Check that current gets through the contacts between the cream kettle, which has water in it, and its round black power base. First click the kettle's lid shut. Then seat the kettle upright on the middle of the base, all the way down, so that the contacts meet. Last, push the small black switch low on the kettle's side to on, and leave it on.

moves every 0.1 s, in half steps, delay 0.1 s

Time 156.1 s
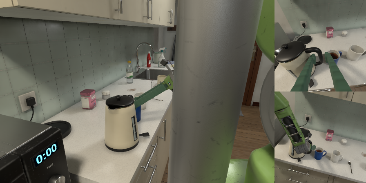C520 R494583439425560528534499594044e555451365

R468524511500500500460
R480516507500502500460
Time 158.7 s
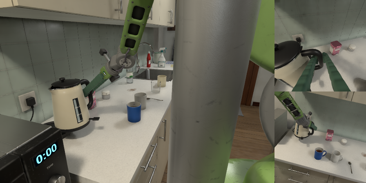C520 R433572452433561543550494586019e516451356

R404492513492508506500
R420500510494508508500
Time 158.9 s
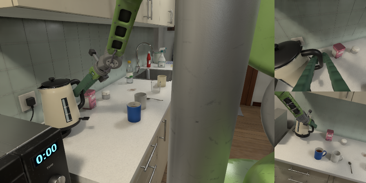C520 R419572454435561546554494584019e509455356

R440508506494506508500
R470514505
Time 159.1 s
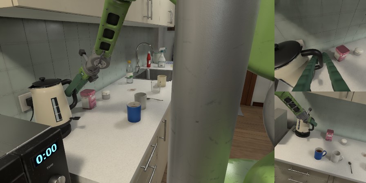C520 R411572455437561547556494583019e504459356

R494514500
R506506498
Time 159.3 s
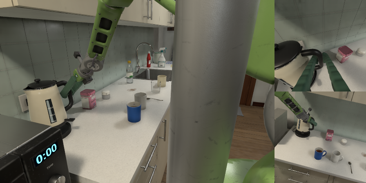C520 R405575457437561549558494581019e501462356

R505496496
hold
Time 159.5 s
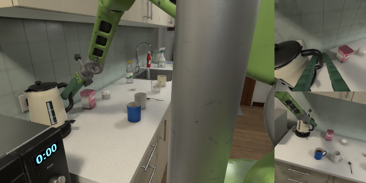C520 R405577457437560549558494582019e500464357

R502492493491500508500
R502494493488500507500
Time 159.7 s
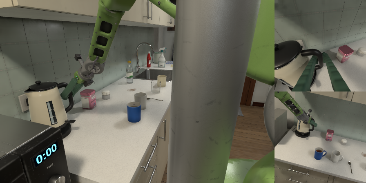C520 R405577457437560548557494582019e501464357

hold
R505494496492502506500
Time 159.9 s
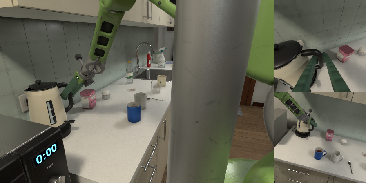C520 R405577457436560547557496582019e501464358

R502494493
R502494493490500506500
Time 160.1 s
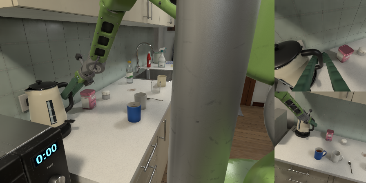C520 R405577457436561547557496582019e501464358

hold
R503494495492500506500
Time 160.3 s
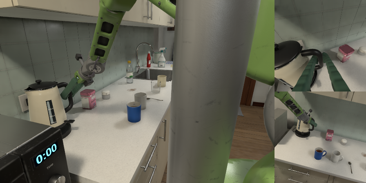C520 R405577457436561547558497582019e501464358

hold
R504494492
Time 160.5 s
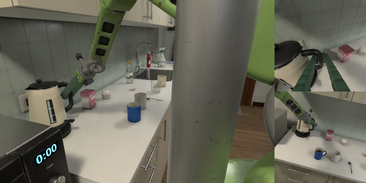C520 R405577457436561547558498582019e501464358

hold
hold
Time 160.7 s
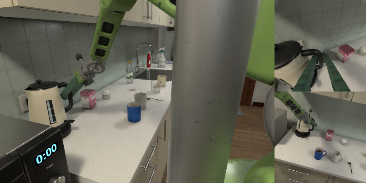C520 R405577457436561547557498582019e501464358

R504494492
R504494489
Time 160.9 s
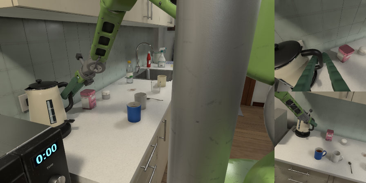C520 R405577457436561547557498582019e501464358

R505492490
hold
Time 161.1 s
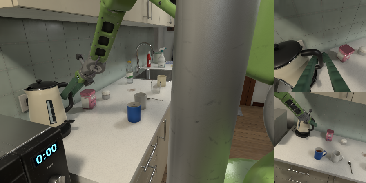C520 R405577457436561547558498582019e501464358

hold
R504512492
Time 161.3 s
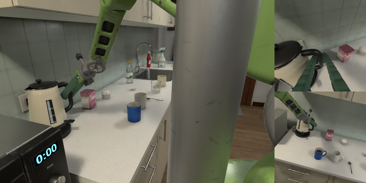C520 R405576456436561547557498582019e501464357

R502528490
R504532492493500504500
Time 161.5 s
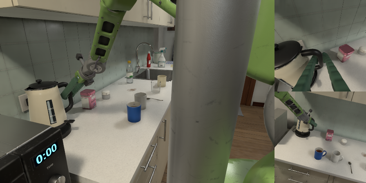C520 R405577456436561547558498582019e501464358

R504522492493500504500
R504512492
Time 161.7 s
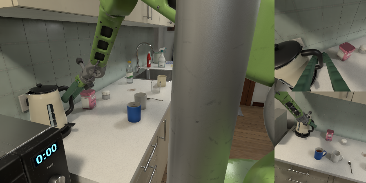C520 R405582456436561547558497582019e500467359

R502514493500500500525
R502510493
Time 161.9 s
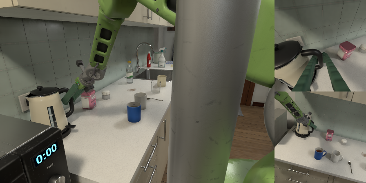C520 R406584456436561547558497582019e499468359

R502504490
hold
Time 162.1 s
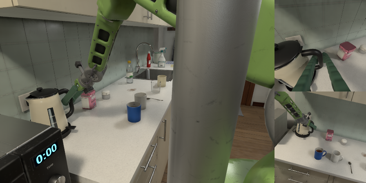C520 R405585456437560549558494581019e499468359

hold
hold
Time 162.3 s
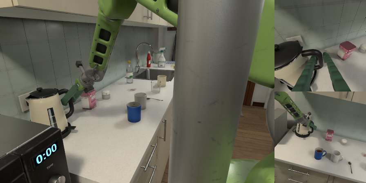C520 R406585456436560548558496581032e499468359

hold
hold
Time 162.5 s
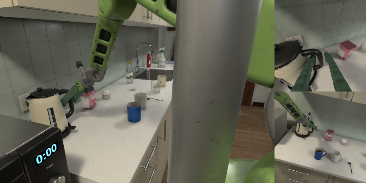C520 R406585455436561548558497581044e499468359

hold
hold
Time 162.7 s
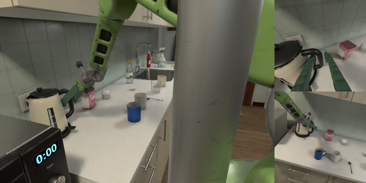C520 R406585455436561548558497581044e499468359

hold
hold
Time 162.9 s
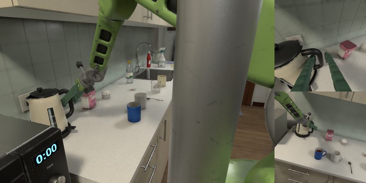C520 R406585455436561547558497581044e499468359

hold
hold
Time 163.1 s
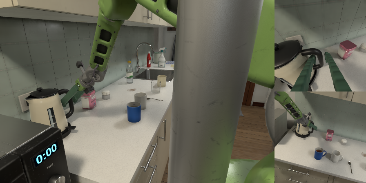C520 R406585455436561547558497582044e499468359

hold
hold
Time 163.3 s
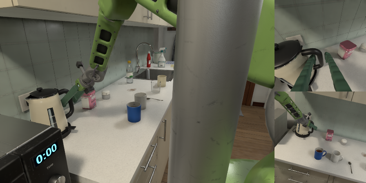C520 R406585455436561547558497582044e499468359

R497502503
hold
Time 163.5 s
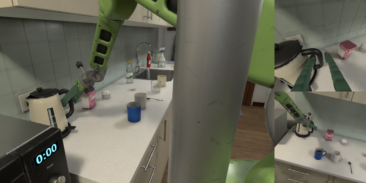C520 R406585455436561547558497582044e499468359

hold
hold
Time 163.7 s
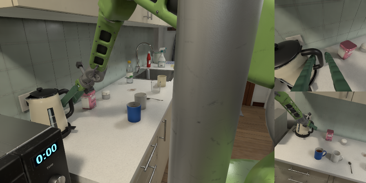C520 R405586456436561547558497582044e499469360

R512488493
R527476482
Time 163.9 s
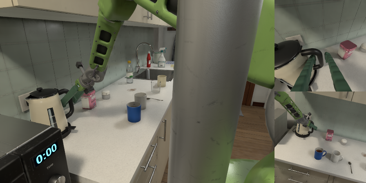C520 R405586456436561547558497582044e499469359

R541462471
R547458460500498500486
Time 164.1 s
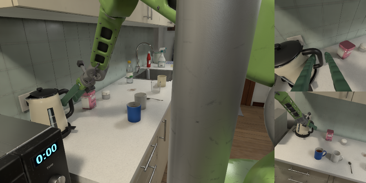C520 R407584455436561548558497581044e501465358

R542480444496490495500
R534510429491482489469
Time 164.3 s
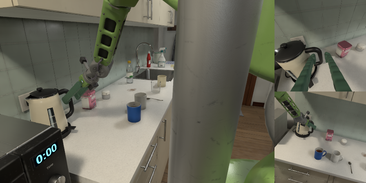C520 R413578450436560548558497582044e504458355

R523534425487476485500
R513548426487474485460
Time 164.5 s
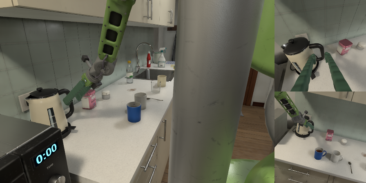C520 R417579442435564542552497585043e506454354

R507556434488476486463
R505558446490480488500
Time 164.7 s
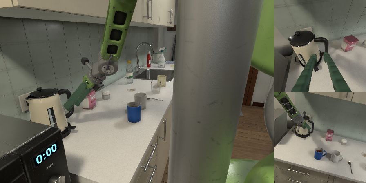C520 R419583434436569533544498590029e507454354

R499556467494486492500
R494550484
